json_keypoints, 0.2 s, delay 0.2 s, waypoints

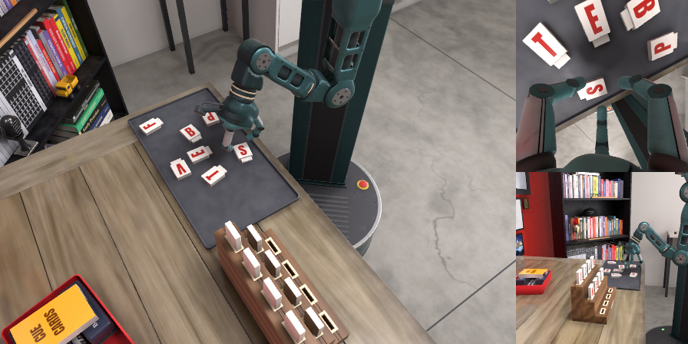R 219 -257 808, -16 -14 -98, -95 28 12, 57, tips 0 -37 152, 32 18 152, -32 19 152. Base. Camera 920 -97 1587, -60 -9 -79, -13 99 -1
{"arm": {"points": [238.1, -239.3, 925.1, 255.5, -267.3, 803.5, 182.0, -245.9, 812.5], "thumb": [0.0, -36.6, 152.2], "index": [31.8, 18.3, 152.0], "middle": [-32.3, 18.7, 152.0]}, "base": [0.0, 0.0, 0.000]}

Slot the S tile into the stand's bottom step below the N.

{"arm": {"points": [212.1, -245.7, 904.7, 244.1, -266.3, 784.6, 178.0, -226.3, 784.9], "thumb": [0.0, -35.9, 151.9], "index": [31.2, 17.9, 152.4], "middle": [-32.7, 18.6, 152.1]}, "base": [-0.3, 0.0, 0.000]}
